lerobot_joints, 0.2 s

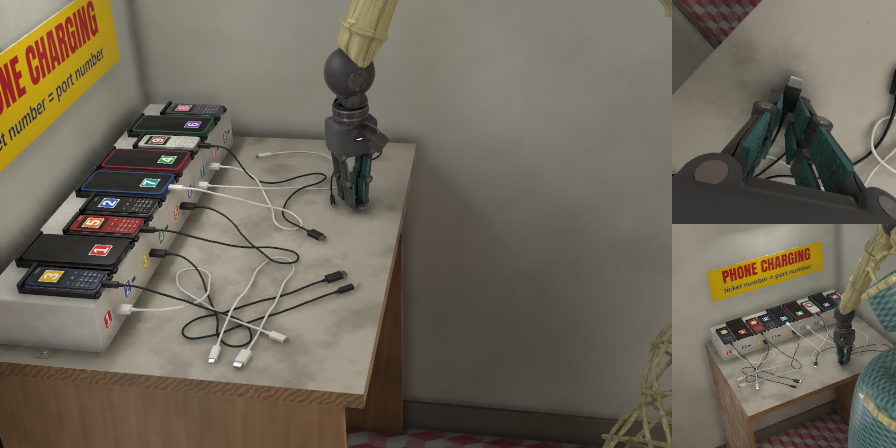R joints 139 26 -8 116 -38 -23 -94, 618 -431 28, 0 0 -100, 96 28 0, 15. Torso joints 637. Base. Camera 825 929 802, -11 -85 -52, -99 15 -4
{"j1.pos": 138.8, "j2.pos": 25.8, "j3.pos": -7.8, "j4.pos": 115.8, "j5.pos": -38.0, "j6.pos": -22.6, "j7.pos": -93.8, "grip.pos": 13, "t1.pos": 636.6, "forward.pos": 0.0, "left.pos": 0.0, "turn_left.pos": 0.0}

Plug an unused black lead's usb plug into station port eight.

{"j1.pos": 140.9, "j2.pos": 26.3, "j3.pos": -7.8, "j4.pos": 115.4, "j5.pos": -37.1, "j6.pos": -25.0, "j7.pos": -93.7, "grip.pos": 0, "t1.pos": 636.6, "forward.pos": 0.0, "left.pos": 0.0, "turn_left.pos": 0.0}
